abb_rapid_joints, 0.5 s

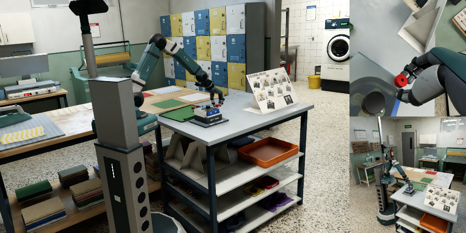R joints 26 25 111 7 0, 576 -235 118, 0 0 -100, 90 -44 0, 24, tips 16 29 124, 25 70 126, 7 67 126. Torso joints 641. Base. Camera -1039 -1168 624, 75 60 -29, 60 -79 -8
MoveAbsJ [26.1,25.2,111.0,6.5,-0.1], vmax, fine, tool0;
g_MoveTo 24.2;
Set_thumb [15.7,29.1,124.3];
Set_index [25.0,70.1,126.3];
Set_middle [6.5,66.6,125.9];
Set_torso [641.3];
Set_base [0.0,0.0,0.0];

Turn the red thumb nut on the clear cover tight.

MoveAbsJ [24.6,27.9,106.6,8.6,0.1], vmax, fine, tool0;
g_MoveTo 21.2;
Set_thumb [15.9,29.5,124.6];
Set_index [24.0,64.5,124.7];
Set_middle [6.6,64.6,124.9];
Set_base [-0.2,0.0,-0.1];
